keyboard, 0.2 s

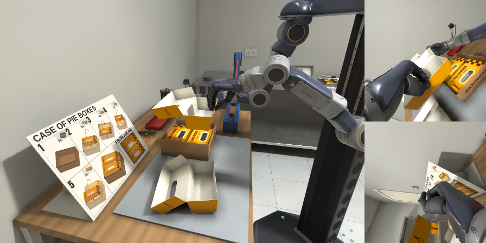R -76 246 881, -14 -49 -86, -97 23 2, 0, tips 35 65 102, 20 42 64, 6 40 64, -10 37 59, -22 37 55. L 112 251 719, -36 91 18, 75 40 -53, 0, tips 17 -42 123, 20 -55 125, 5 -50 125, -12 -46 121, -27 -49 110. Base. Camera 514, -1 39 92, 100 2 0

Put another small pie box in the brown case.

R> r1 s1 L> d10 r9 w44
